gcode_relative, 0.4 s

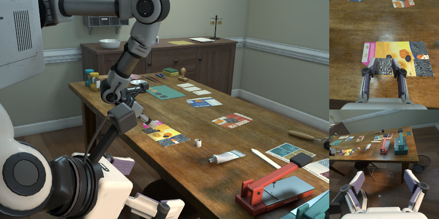R 625 -353 244, 43 79 -43, 83 -54 -16, 96. L 409 351 36, 47 54 -69, 73 -68 -4, 41. Camera 734 -737 510, -22 91 -35, 97 25 2

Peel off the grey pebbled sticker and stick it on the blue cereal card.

T1 G91 G1 X0.5 Y0.5 Z0.1
T2 G91 G1 X0.2 Y-0.1 Z-2.3 A-1.6 B-1.9 C0.1 S56.4
